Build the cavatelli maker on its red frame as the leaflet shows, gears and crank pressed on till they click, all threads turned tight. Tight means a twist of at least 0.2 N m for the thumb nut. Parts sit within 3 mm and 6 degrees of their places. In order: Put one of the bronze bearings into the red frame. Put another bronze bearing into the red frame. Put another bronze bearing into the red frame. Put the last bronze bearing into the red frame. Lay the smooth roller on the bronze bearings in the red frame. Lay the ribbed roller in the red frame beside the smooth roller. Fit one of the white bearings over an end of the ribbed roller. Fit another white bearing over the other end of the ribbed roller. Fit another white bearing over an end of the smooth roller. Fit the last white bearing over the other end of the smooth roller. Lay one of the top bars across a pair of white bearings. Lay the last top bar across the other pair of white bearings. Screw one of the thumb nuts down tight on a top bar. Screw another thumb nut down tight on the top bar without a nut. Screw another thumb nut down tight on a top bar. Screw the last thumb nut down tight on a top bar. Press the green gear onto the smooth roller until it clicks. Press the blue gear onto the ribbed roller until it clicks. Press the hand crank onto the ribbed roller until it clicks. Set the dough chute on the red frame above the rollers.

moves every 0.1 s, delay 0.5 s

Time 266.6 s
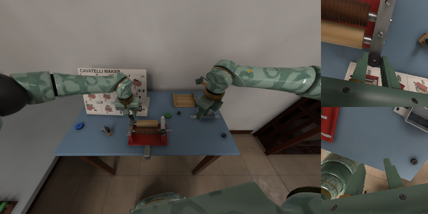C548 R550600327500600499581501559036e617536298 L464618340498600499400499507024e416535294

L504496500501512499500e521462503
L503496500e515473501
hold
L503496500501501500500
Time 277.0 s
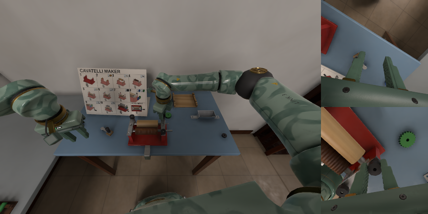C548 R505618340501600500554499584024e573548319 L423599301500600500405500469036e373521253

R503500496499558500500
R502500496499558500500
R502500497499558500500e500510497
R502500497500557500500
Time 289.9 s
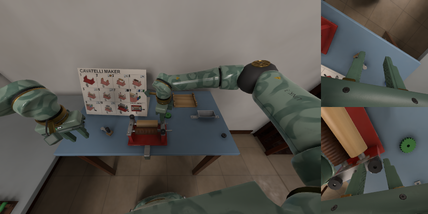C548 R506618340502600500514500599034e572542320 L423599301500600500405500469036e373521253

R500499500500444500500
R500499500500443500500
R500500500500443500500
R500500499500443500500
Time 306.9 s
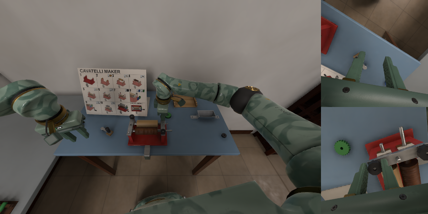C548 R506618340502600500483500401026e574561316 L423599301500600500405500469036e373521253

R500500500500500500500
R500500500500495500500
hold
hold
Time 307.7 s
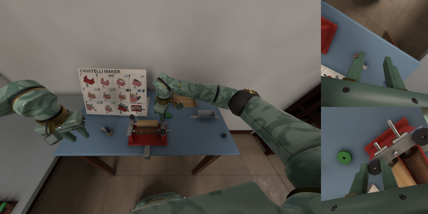C548 R506618339502600499460500409024e573564315 L423599301500600500405500469036e373521253

R512476497500495500500 L458500486500470500500
R532482495500485500500 L465500488500475500500
R551495493501473500500 L475499491500482500500
R561505492500465500500 L487499495499491501500
R562509491500461500506
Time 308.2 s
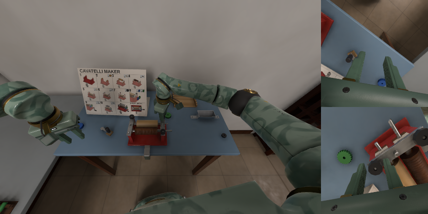C548 R506618339502600499461500408034e573563315 L417599299500600500410500456036e370523247

R560510491500460500500
R560510491500459500504
R561511492500459499500
R560511492500460499500
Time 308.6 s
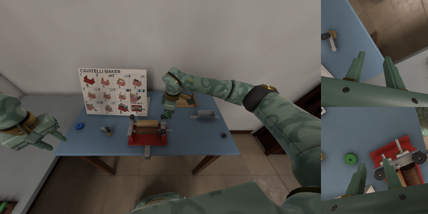C548 R518612338502600500481501402032e586558314 L403599295501600501432501427036e366529233

R560512492500460500500
R560512491500460500500
R561513491501459499500
R559514492501460499500
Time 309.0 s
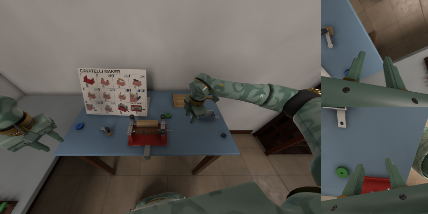C548 R544616334501600501539500408041e609554302 L401599294500600500433500425036e365529233

R553516493500467499500
R546518494500475499500
R529520497500485499500
R514520498500493500500
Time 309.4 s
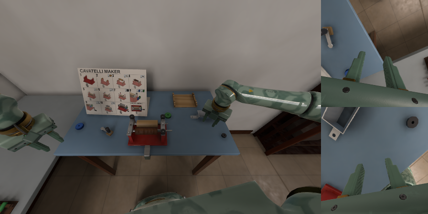C548 R570621331500600500583500445041e625548286 L401599294500600500433500425036e365529233

R504513499
hold
R500500500
hold
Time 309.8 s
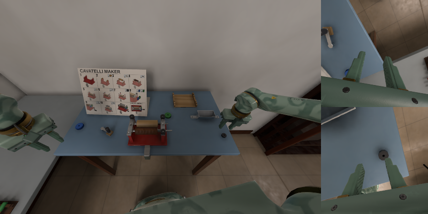C548 R592628327500600500600500491041e633545273 L401599294500600500433500425036e365529233

R500502500
R498514497
R497525494
R498525495
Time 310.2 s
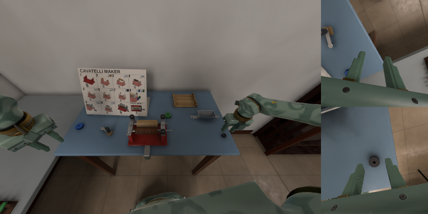C548 R596634327500600500600500497041e633545273 L401599294500600500433500425036e365529233

R500518498
R500510500
R500504500500500499460
hold
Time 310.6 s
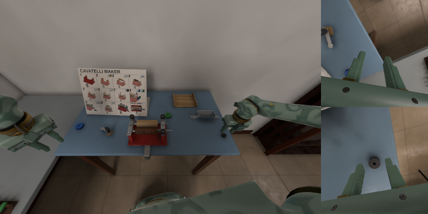C548 R596638326500600500600500497041e632546273 L401599294500600500433500426036e365529233

hold
hold
R499497499
R495485499500498500500
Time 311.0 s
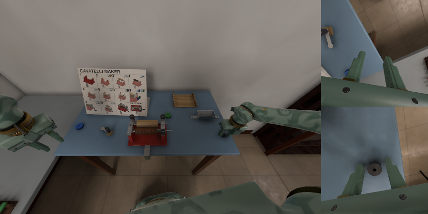C548 R595645325500600500600500497040e631550275 L401599294500600500433500426036e365529233

R487472499500495500500
R469469498500483500500
R452473497500471500500e492498517
R445478496500462500500e487501524
R445480496500457500500e483502528
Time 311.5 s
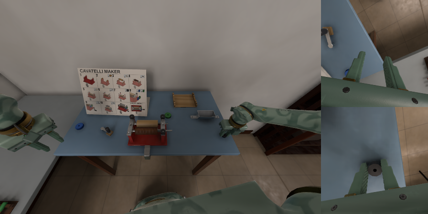C548 R595645325501600500600499497025e631550276 L401599294500600500433500425036e365529233

R446482496499454500500e478503532
R446482496500454500500e474502534
R445483496500454500500e471499535
R445483497500454500500e467496536
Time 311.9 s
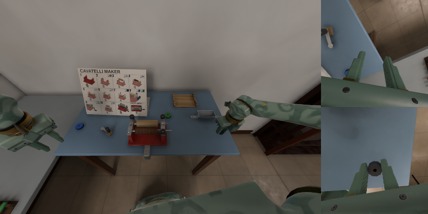C548 R583633325500600500598499520025e630547278 L401599294500600500433500425036e365529233

R445483496500454500500e462494536
R445484496500454500500e458492534
R446484496500454500500
R445484497500454500500
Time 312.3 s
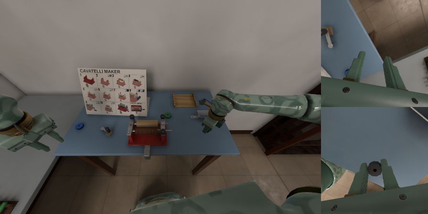C548 R560625323500600500565499576025e621548291 L401599294500600500433500425036e365529233

R446485497500455501500
R445485497500454501500
R445486496501454501500
R445487496501454501500
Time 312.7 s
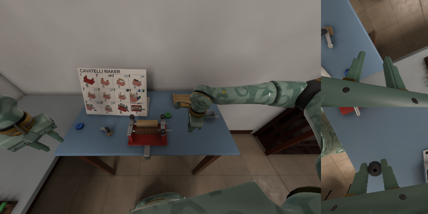C548 R537618322501600500502500600025e606546306 L401599294500600500433500426036e365529233

R445487497500454500500
R444487497500454500500
R444489497501454501500
R444491496501456501500
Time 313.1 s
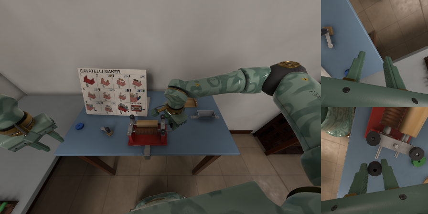C548 R513612321501600500439501579025e584540317 L401599294500600500433500426036e365529233

R447496497501464501500
R451502498501473501500
R468512499500484501500
R484519499
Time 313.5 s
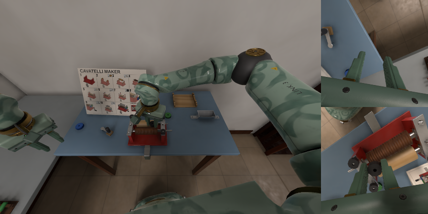C548 R490607320501600500403501523025e560534321 L401599294500600500433500425036e365529233

R496515500
R500505500501500500500
hold
R501500500500500500500
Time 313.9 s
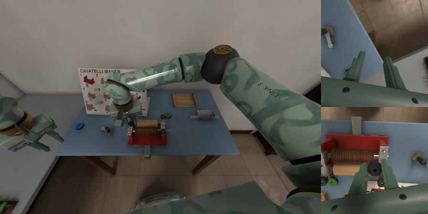C548 R467605319501600500405501470025e538532317 L401599294500600500433500425036e365529233

R501501499500499500500
R503504495500490499500
R504508490500480498500
R503509492500475498500
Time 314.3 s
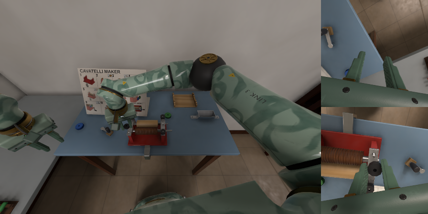C548 R463610318500600500407500464025e533536316 L401599294500600500433500426036e365529233

R502509497500473499500
R502508501500472500500
R501506501500474500500
R501504500501484500500
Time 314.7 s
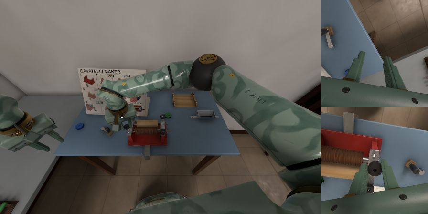C548 R463611318501600500409501459025e533536316 L401599294500600500433500426036e365529233

R500504499500494500500
hold
hold
R501500499500500500500
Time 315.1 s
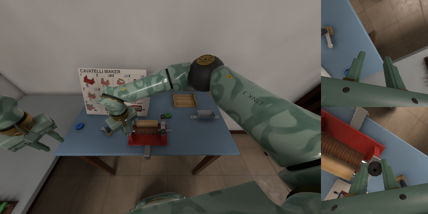C548 R464615316503600500432502427025e532536315 L401599294500600500433500425036e365529233

hold
hold
R500501499
R500503499
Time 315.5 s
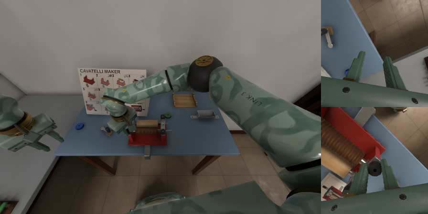C548 R464617316503600501443502418025e531537315 L401599294500600500433500426036e365529233

R500504499
R500503499500504500500
R500502499501523500500e502508501
R500502499501544501500
R501502499500556501500
R501502500500558501500
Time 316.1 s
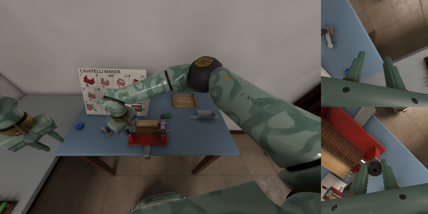C548 R464618316503600501443502418025e531537315 L401599294500600500433500426036e365529233

R502502500500558500500
R503502501500558500500
R504502501501559500500e505513500
R505502501501559500500
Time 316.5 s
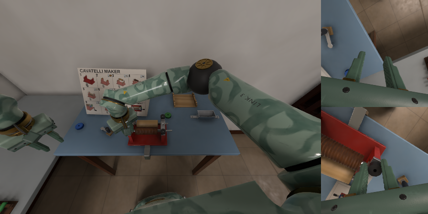C548 R464617316502600502420503440025e532539315 L401599294500600500433500425036e365529233

R505502499500558500500
R506501499500558500500
R506501499500559500500
R507502498500559499500e504515499
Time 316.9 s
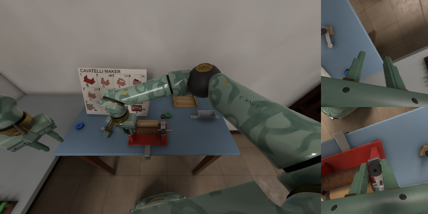C548 R463617316502600501402502518025e533542315 L401599294500600500433500425036e366529233

R507502498500559499500
R507502497500559499500
R508502497500558500500
R508502496500558500500
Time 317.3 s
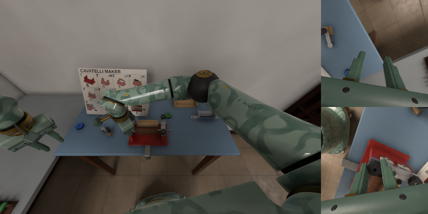C548 R463618316501600502447499585024e534547315 L401600294500600500433500426036e366529233

R508502496499558499500e503517497
R507502495499558499500e501515496
R507502495499558499500e501509498
R506502494498558500500e501502500
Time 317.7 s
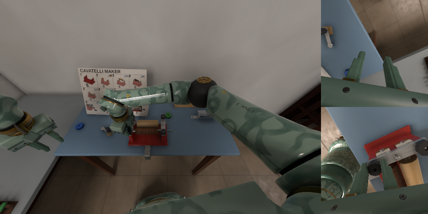C548 R463618317501600502529498596024e535552314 L401599294500600500433500426036e366529232

R506502494498558500500e502503500
R505502494499558500500e501503499
R505501494499558500500e501502500
R504501494499558500500e501500500
